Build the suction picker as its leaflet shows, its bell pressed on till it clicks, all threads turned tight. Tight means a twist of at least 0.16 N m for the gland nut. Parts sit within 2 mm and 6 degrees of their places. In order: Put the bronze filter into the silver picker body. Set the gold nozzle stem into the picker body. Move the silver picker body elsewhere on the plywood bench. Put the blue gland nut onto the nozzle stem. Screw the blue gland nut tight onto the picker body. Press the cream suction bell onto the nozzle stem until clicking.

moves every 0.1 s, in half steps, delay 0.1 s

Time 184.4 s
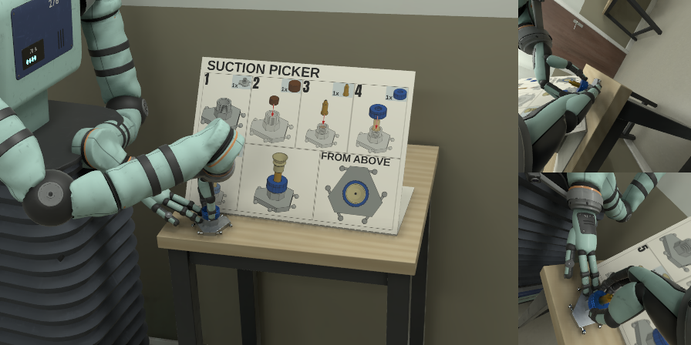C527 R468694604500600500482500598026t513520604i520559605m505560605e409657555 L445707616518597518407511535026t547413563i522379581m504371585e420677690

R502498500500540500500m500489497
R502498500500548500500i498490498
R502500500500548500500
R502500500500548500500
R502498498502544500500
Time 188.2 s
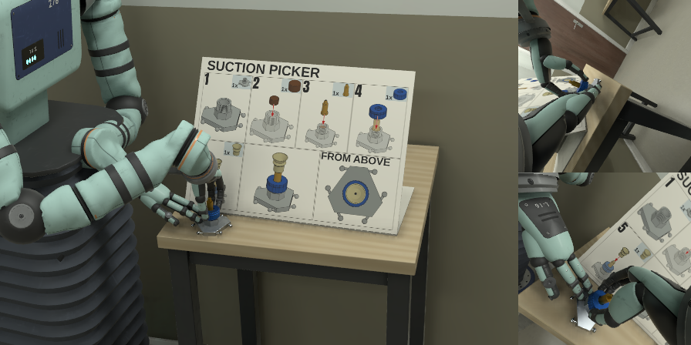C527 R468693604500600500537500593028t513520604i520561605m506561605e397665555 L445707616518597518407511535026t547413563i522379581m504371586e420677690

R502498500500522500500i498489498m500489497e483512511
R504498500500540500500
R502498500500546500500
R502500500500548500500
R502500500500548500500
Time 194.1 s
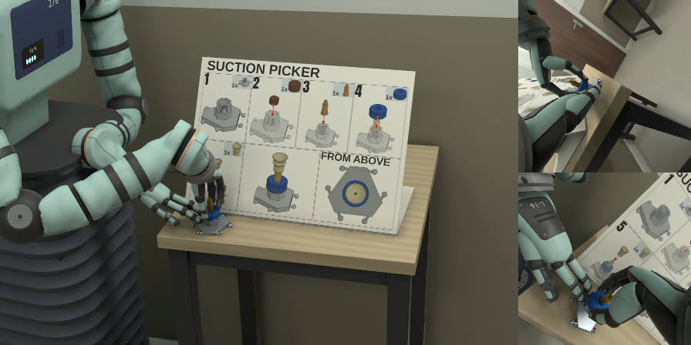C527 R468693604501600500540500592026t513520604i520558605m506559605e396665554 L445707616518597518407511535025t547413563i523379581m504372585e420677690

Lm503514513
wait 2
Lm503515514
Rt501512497i499494498m500494498
Rt500501500i500499500m500499500
Rt500499500i500501500m500501500
Rt500499500i500502500m500502500
R502500498t500498500i500502500m500502500
Rt500498500i500503500m500503500
Rt500494500i500505500m500505500
Rt500496500
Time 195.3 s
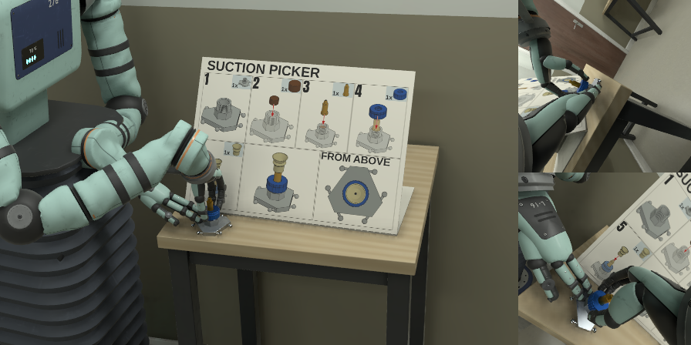C527 R468693604501600500540500592033t512517605i520562606m506563605e396665554 L445707616518597518407511535026t547413563i523379581m504371586e420677690

Rm500502500
Ri499500500
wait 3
Lm503515513
hold
hold
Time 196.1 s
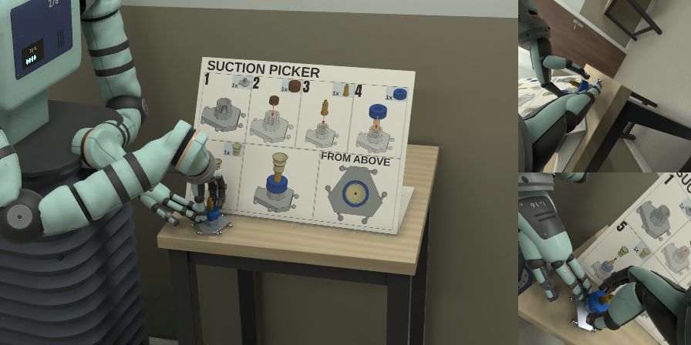C527 R468694604501600500540500592039t512513605i520565606m506566605e396665554 L445707616518597518407511535025t547413563i523379581m504371586e420677690

hold
Li505528520
hold
Rt500503500i500499500m500499500
Rt501508499i500496499m500496499
Rt500505500i500495500m500495500 Li505529520
Rt500505500i500495500m500490500
Rt500503500i500499500m500496500
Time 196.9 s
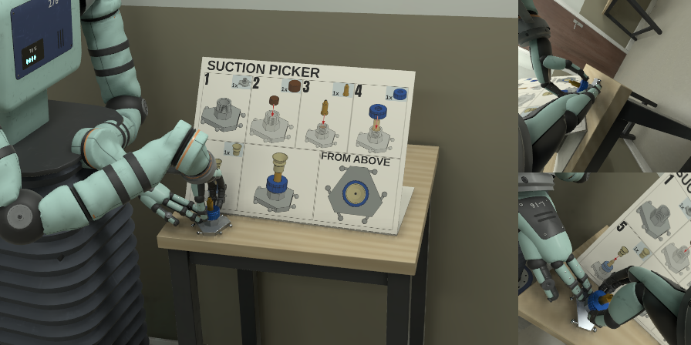C527 R468693604501600500540500592031t513518604i520562605m506563605e396665554 L445707616518597518407511535026t547413563i523379581m504371585e420677690

Rt500501500m499500500
Rt501509498i500496499m500497498
Rt501517495i499492498m500493497
Rt502521494i499489498m500490497
Rm499490497
R502498500500510500500t501517495
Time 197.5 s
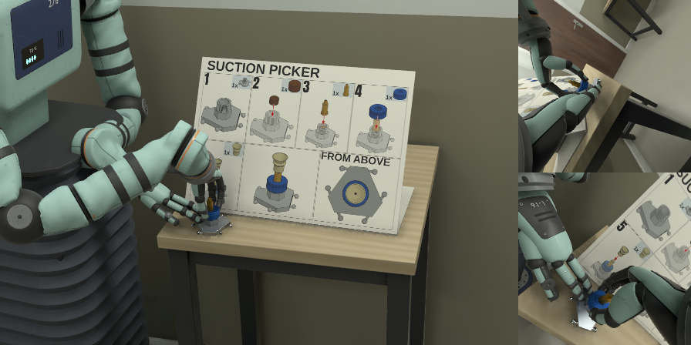C527 R468694604501600500540500592027t513521604i520560605m506560605e396665554 L445707616518597518407511535026t547413563i523379581m504371586e420677690

R502498500500528502500t501513497i499492499m500493498
R504500500500542502500
R504498500500546500500e471522520
R502498500500544500500
R502500500500544500500
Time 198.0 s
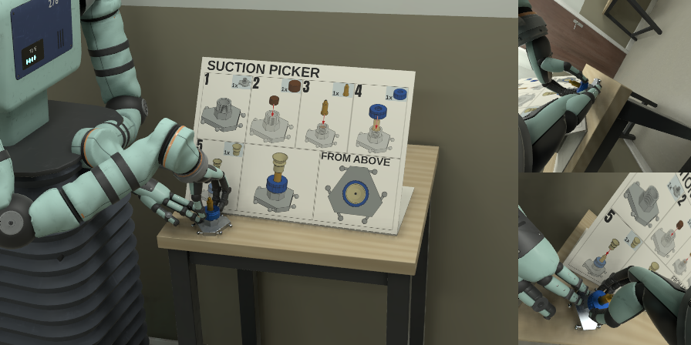C527 R468693604500600500567500574027t513520604i520560606m506560605e391668557 L445707616518597518407511535026t547413563i523379581m504371585e420677690

R502500498500534500500
R502498498500516500500
hold
Lm503515514
Rt502514496
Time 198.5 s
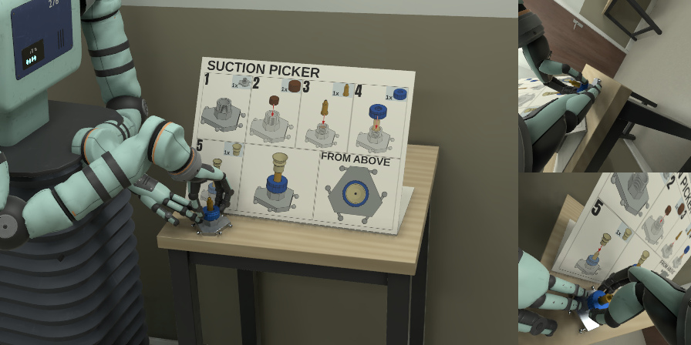C527 R468693604500600500580500560027t512520604i520560606m506560605e387671561 L445707616518597518407511535026t547413563i523379581m504371585e420677690

Li504530520
hold
Ri499492498 Lm503515513
hold
Li504529520
Rt501510498i499495499m500495499
Rt500503500i500499500m500499500
Rt500499500i500501500m500501500
Rt500499500i500501500m500501500
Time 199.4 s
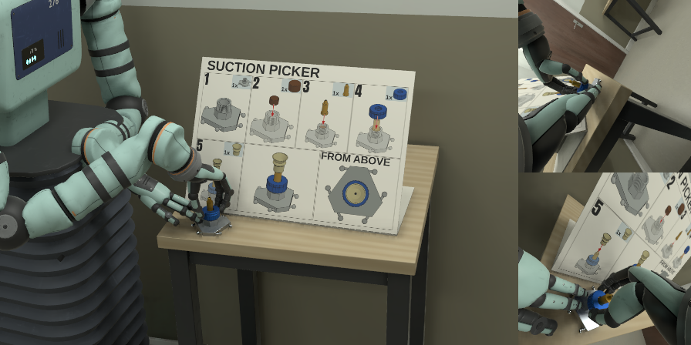C527 R468693604500600500580500560028t513519604i521560606m506560605e387671561 L445707616518597518407511535025t547413563i523379581m504371586e420677690

R502500500t500498500i500502500m500502500
Rt500498500i500502500m500503500
Rt500496500i500504500m500504500
Rm500503500
Li505528520
hold
Ri499500500
hold
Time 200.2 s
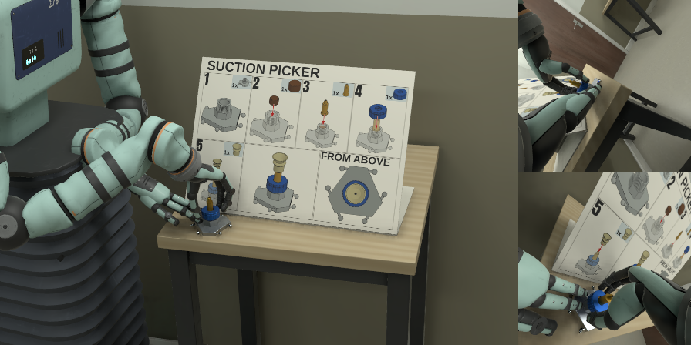C527 R468693604500600500580500560038t513514604i520565606m506565606e387671561 L445707616518597518407511535026t547413563i523379580m504371585e420677690

Lm502515514
Li504529520
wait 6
Lm503515513
hold
R504500500500488500500
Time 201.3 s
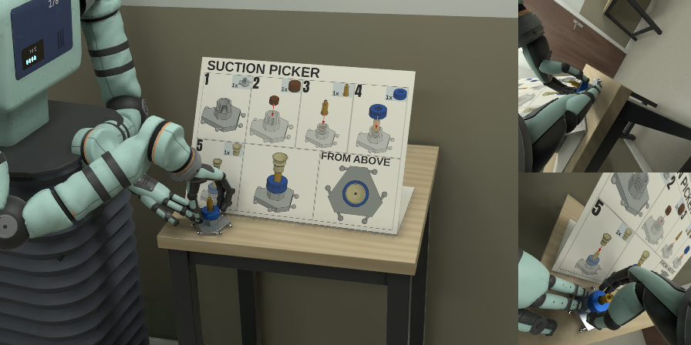C527 R468693604500600500580500560038t513514604i520565606m506565606e387671561 L445707616518597518407511535026t547413563i522379581m503371586e420677690

R502500500500450500500e526480473
R502500500500418500500
R504500498500406500500e564458466
R504498498500404502500
R504498500500404502500
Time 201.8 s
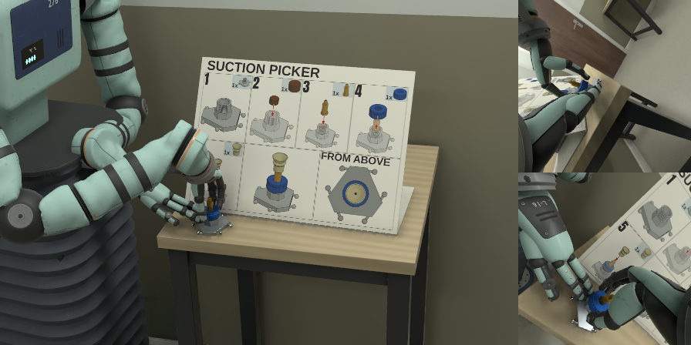C527 R468694604501600499530500595038t513514604i520565606m506565606e396665554 L445707616518597518407511535025t547413563i522379581m503371586e420677690

R504498500502416502500e566460508
R504496500502452502500 Li505528520
hold
hold
hold
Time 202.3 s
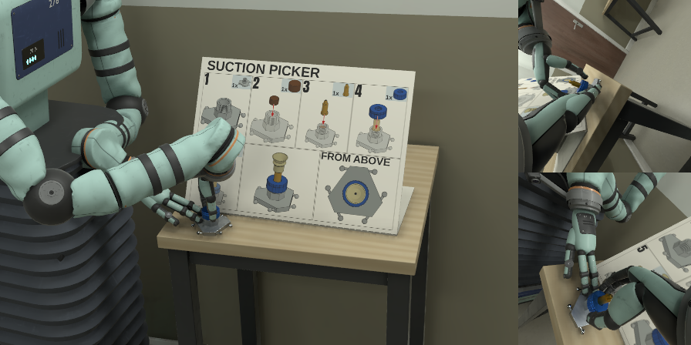C527 R468693604500600500482500598038t513514604i520565606m506565606e409657554 L445707616518597518407511535026t547413563i522379581m503371586e420677690

hold
Rt500502500i500498500m500499500
Rt500506499i500496499m500496499
Rt500504500i500496500m500496500
Rt500504500i500495500m500495500
Rt500498500i500496500m500495500 Lm504515514
Rt500498500i500495500m500495500 Li505529520
R502500498t500506499i500497499m500497499
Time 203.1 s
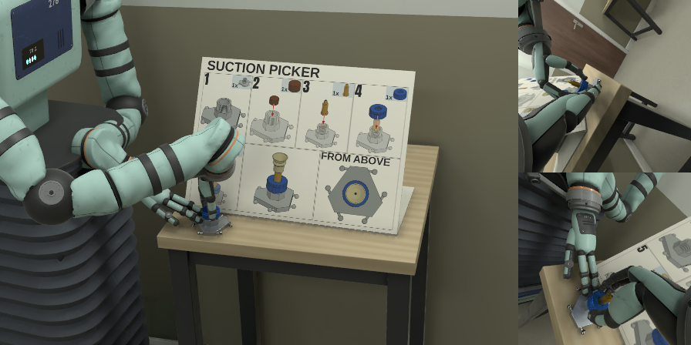C527 R468693604500600500482500598031t513517604i520560606m506560606e409657554 L445707616518597518407511535026t547413563i523379580m504371585e420677690

Rt501515497i499493498m499494497
Rt502523494i499490497m499491496 Lm503515513
R502500498t501520494m499490496 Li504529520m503514513
R502500500500508500500t501520494i499489497m500489496
R502500500500526500500t501519495 Lm503515513
R502500500500542500500m500489497
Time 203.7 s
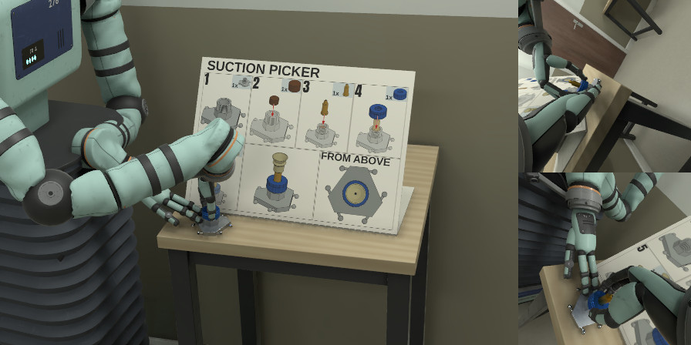C527 R468693604500600500484500599026t513520604i520559605m505559605e409657554 L445707616518597518407511535026t547413563i523379581m504371585e420677690

R502500498500548500500
R502500498502548500500
R502500500502548500500e462526504
R502500500500540500500
R502500498500520500500
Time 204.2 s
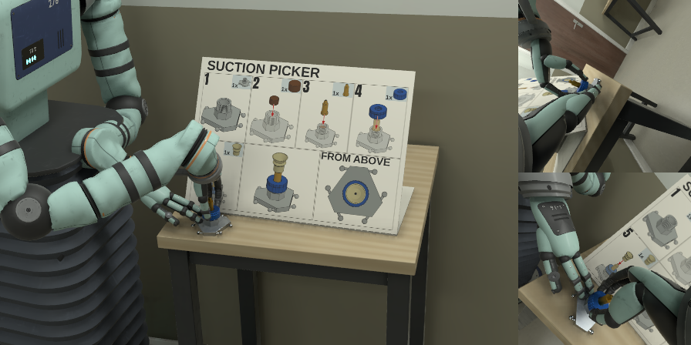C527 R468693604500600500528500596026t512520604i521558605m505559605e399663553 L445707616518597518407511535026t547413563i523379581m504371585e420677690

hold
hold
R502500500500500500500 Lm503515514
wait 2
Rt502512497i499494499m500493498
Rt500502500i500499500m500499500
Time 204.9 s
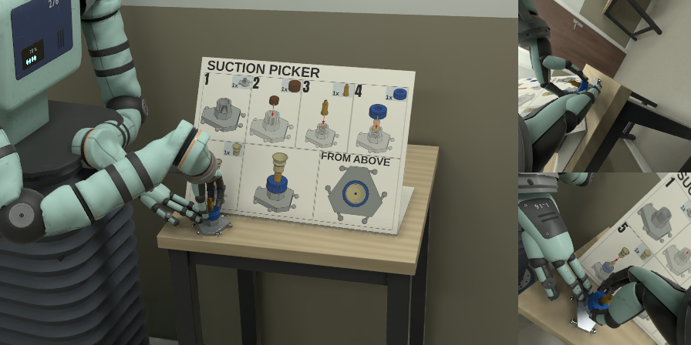C527 R468693604500600500537500593027t512519604i521559605m505559605e397664553 L445707616518597518407511535026t547413563i523379581m504371585e420677690

Rt500499500i500501500m500501500 Lm503515513
Rt500499500i500501500m500502500
Rt500498500i500502500m500502500
Rt500498500i500503500m500502500
Rt500495500i500505500m500504500
Rt501496500
Ri499502500
Rt501499500i499501500
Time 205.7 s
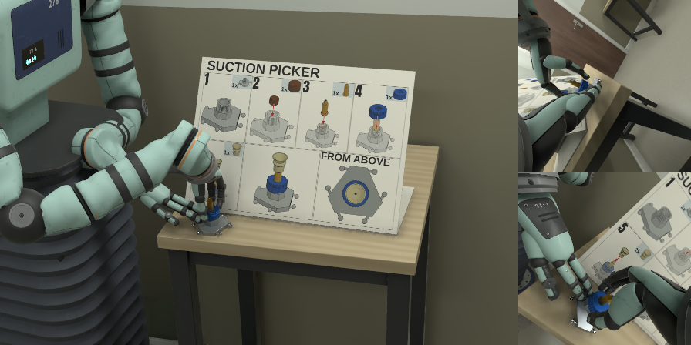C527 R468693604500600500537500593039t512513604i521565605m505565606e397664553 L445707616518597518407511535026t547413563i523379581m504371585e420677690

Lm503515514
hold
hold
hold
Lm503515513
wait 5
R504500498500538500500t500499500i500501500m500501500
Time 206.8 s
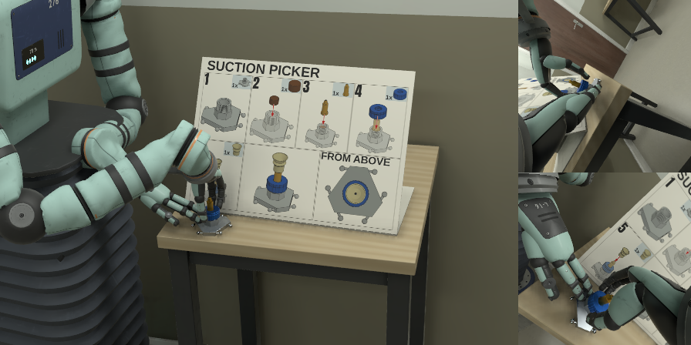C527 R468693604500600500537500593039t513513604i520565605m505565606e397664553 L445707616518597518407511535026t547413563i523379581m504371586e420677690

R502500500500578500500t500503500i500498500m500497500e448534527
R500498500500590500500t500505500i500495500m500494500
R502498498500584500500 Li504528520
R504498500500552500500t500505500i500495500m500494500
Rt500504500i500501500m500500499
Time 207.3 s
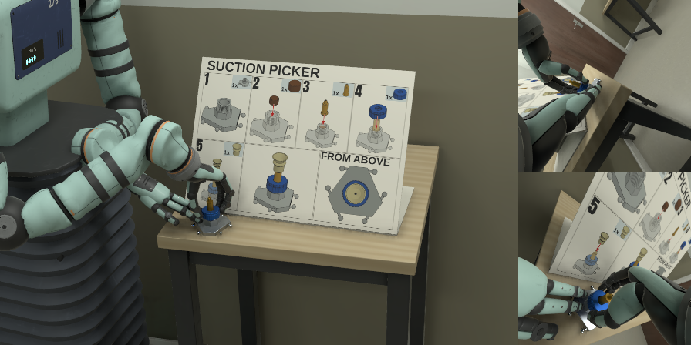C527 R468693604500600501586500551031t513517604i520561605m505561606e387671561 L445707616518597518407511535026t547413563i523379581m504371586e420677690

R502500498498496500500t500499500i501500500m500499499
R502500498498480500500t500504499i500498499m500496498
R502500500500444500500t500509498i499494499m500493498e526478464
R502500500500408500500t501513497i499493499m500492498
R504500498502394500500e567454456
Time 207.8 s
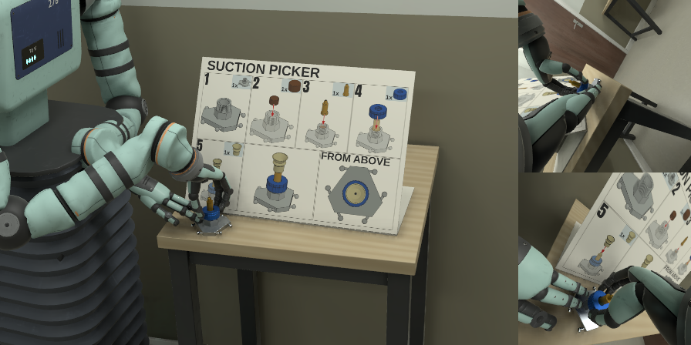C527 R468694604500600499569500573028t513519604i520560605m505560605e389670558 L445707616518597518407511535026t547413563i523379581m504371585e420677690

R504500498502392502500t501512497
R502498498500392502500i499494499e582450495 Li504529520
R502498498500392502500t500509498i499496499m500495499
R502498500500392502500t500503500i500498500m500498500
R502498500500402502500t500499500i500501500m500501500
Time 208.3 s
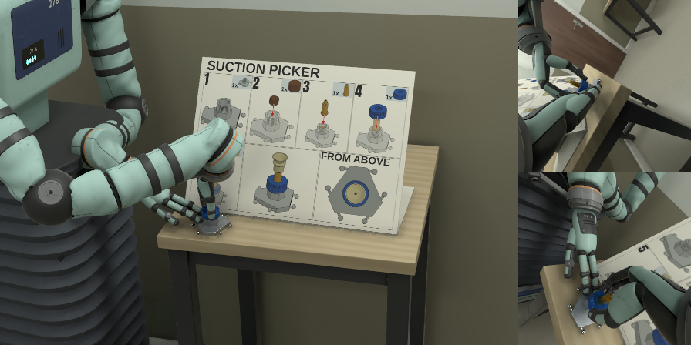C527 R468693604501600500472500596027t513519604i520560605m505559605e409656553 L445707616518597518407511535026t547413563i522379581m503371586e420677690

R502498500500448502500t500499500i500502500
R502498500500500500500t500498500i500503500m500502500
R502500498500552500500t500498500i500503500m500502500e461530484
R502500498500592500500t500496500i500504500m500504500
R500500498500606500500
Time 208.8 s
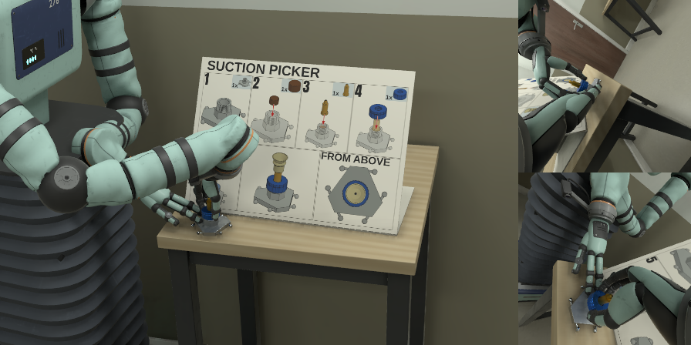C527 R468694604500600500466500594033t514516604i520563605m505562605e415652555 L445707616519597518407511536025t547413563i522379581m503371586e420677690

R500500500500608500500t500498500i500503500e415552485
R502500500500610500500t499499500m500502500
R502498500502610498500t499503500i500497500m501497500e423550517
R502498500502608498500t499505500i500495500m501495500e427552542
R504498500500600498500
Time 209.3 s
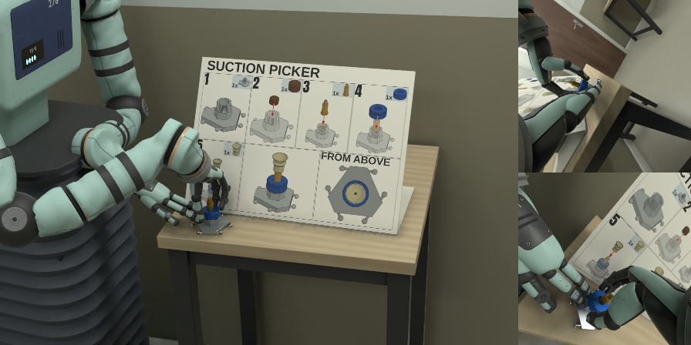C527 R468694604500600500564500577036t513515604i520564605m505564605e394666553 L445707616518597518407511535026t547413563i522379581m503371586e420677690

R504498500500556498500t500504500i500495500m500495500
R502500500500502498500t500504500i500495500m499500500 Lm504514513
R502500500500448500500t500501500i500499500m500499500 Li504528520
R502500498500408502500t500506499i499498500m500496499e553460447
R504500496500394500500t501511498i499496499m500493498
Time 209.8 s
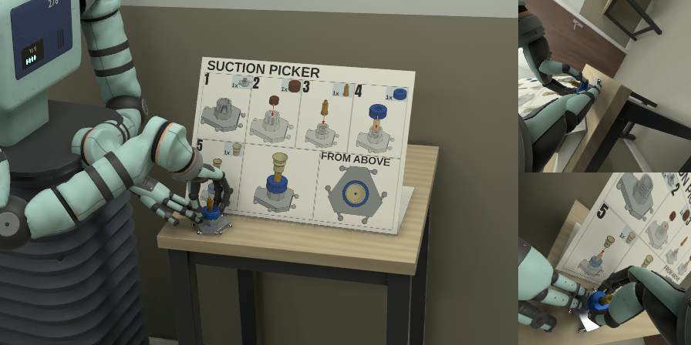C527 R468693604500600500569500573029t513518604i520560606m505561606e389669556 L445707616518597518407511535026t547413563i522379581m504371585e420677690

R504498498500392500500t500513497i499494498m500493497e573450478
R504498498500392502500t499513497i499492498m500491497
R504496500502392502500t498509498i500494499m500494498
R504496500502392502500t498503499i500498500m500498500
R504496500500400502500t500499500i500501501m500501501e574452540 Lm504515514
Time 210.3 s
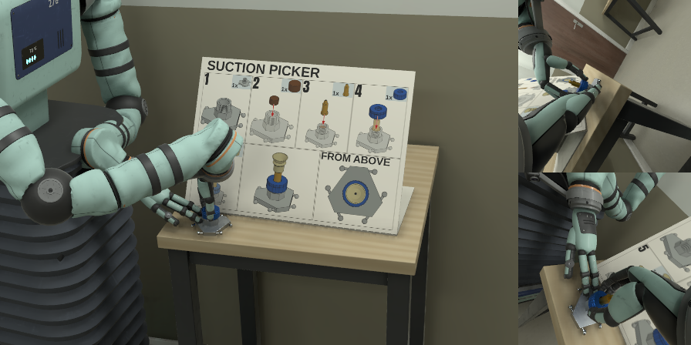C527 R468694604500600500473500596027t515520604i520559605m505560605e410655552 L445707616518597518407511535026t547413563i522379581m504371585e420677690

R504496500500444500500t500499500i500503500m500502500
R502496500500500500500t500498500i500503500m500503500
R500498500500552502500t499498500i500503500m500503500 Lm504514513
R500500498500590502500t499495500i500505500m500505500
R502500498500604500500t498495500e420552471
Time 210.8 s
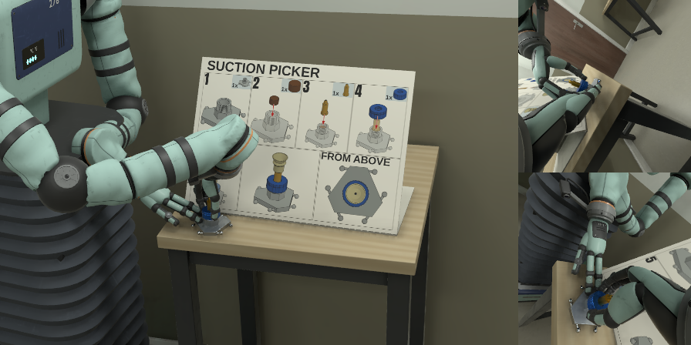C527 R468693604500600500466500594034t515517604i520563606m505563606e416651554 L445707616518597518407511535026t547413563i522379581m504371585e420677690

R502500500500608498500t498496500 Li505529520
R502500500500608500500e418550495
R502500500502608500500t499504500i500497500m500496500 Lm504514512
R502500500500608498500t500506500i500491500m500491500e430548538
R502498500500600498500i500490500m500494500
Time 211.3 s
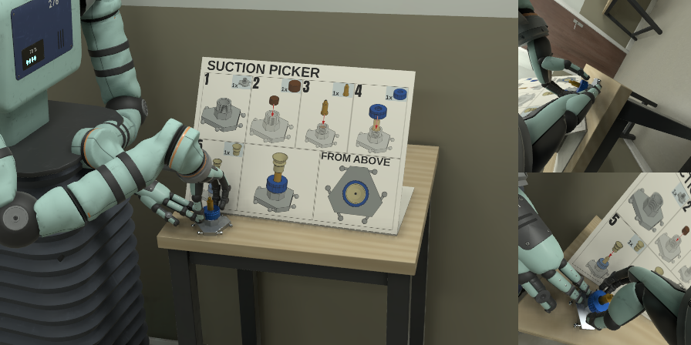C527 R468694604499600500564501577038t513514605i520565606m505565606e395665551 L445707616518597518407511535026t547413563i523379581m504371585e420677690

R502498500500556498500t500505500i500494500m500494500 Lm504515513
R502500500500502500500t500504500i500500499m500499499
R502502498500448500500t500502500i499497499m500498499 Li504529520
R502500498500408500500t500507498i499494498m500495498e551458449
R502500498500394500500t500512497i499491499m500493498
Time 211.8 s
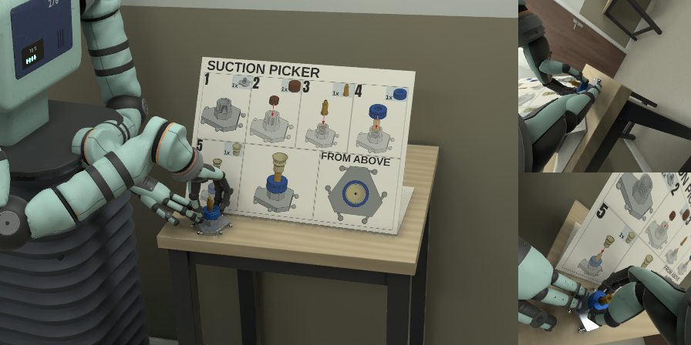C527 R468693604500600500569500573029t513518605i520560605m505561605e390668554 L445707616518597518407511535026t547413563i523379581m504371585e420677690

R502498498500392500500t500512497m500492498e575452481
R502498498500392502500
R504498498502400502500i499492498
R504498498502438502500t501512497i499493498
R502498500500478500500 Lm503515514
